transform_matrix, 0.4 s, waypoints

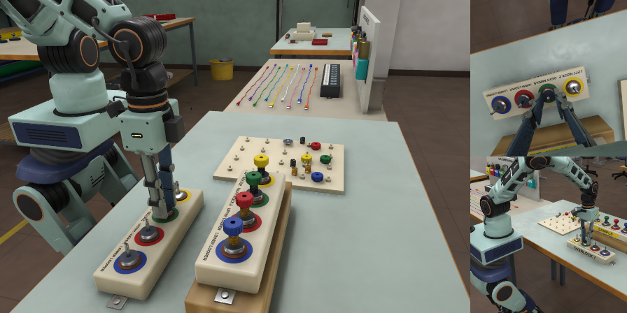R 386 -265 926, 0 0 -100, -1 100 0, 27. Base. Camera 661 -720 1277, -26 85 -46, 96 27 -3
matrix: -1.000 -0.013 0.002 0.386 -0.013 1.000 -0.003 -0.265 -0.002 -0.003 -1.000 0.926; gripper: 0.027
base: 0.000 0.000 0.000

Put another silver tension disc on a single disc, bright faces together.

matrix: -1.000 -0.012 0.001 0.386 -0.012 1.000 -0.003 -0.264 -0.001 -0.003 -1.000 0.926; gripper: 0.037
